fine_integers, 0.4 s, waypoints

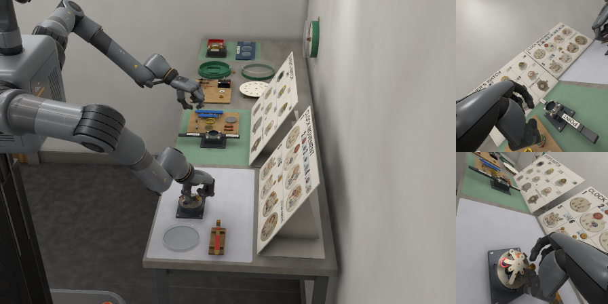R 540 -10 49, 0 -1 -100, 74 68 0, 7, tips 17 30 107, 25 63 109, 6 44 75, -13 40 66. L 490 450 115, 35 -13 -93, -87 31 -37, 9, tips 17 -28 107, 26 -64 109, 6 -43 74, -13 -40 66. Base. Camera 684 -1330 1092, -3 84 -55, 100 5 1
53961,-968,4865,12616,28723,-74,715,1719,2973,10726,2540,6285,10902,560,4391,7466,-1311,4022,6626,48971,45021,11488,-16589,23628,-4600,930,1701,-2813,10739,2554,-6437,10899,560,-4348,7444,-1313,-4038,6630,0,0,0

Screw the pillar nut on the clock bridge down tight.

54148,-700,4831,-565,31439,-38,737,1725,2908,10729,2516,6344,10920,560,4407,7425,-1311,4016,6690,48996,45070,11442,-16596,23629,-4600,933,1695,-2827,10737,2520,-6375,10905,560,-4354,7414,-1317,-4036,6597,7,0,0
